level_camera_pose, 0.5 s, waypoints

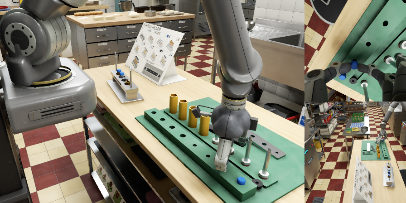R 205 471 590, 0 100 0, 44 -1 90, 14, tips 0 -22 158, 30 109 169, 0 15 160, -30 113 167. Base. Camera 1375, 0 44 90, 100 0 0
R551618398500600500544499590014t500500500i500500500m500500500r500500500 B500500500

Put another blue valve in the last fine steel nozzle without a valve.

R551616398500600501544499590000t500505498i500489506m500492496r500492505
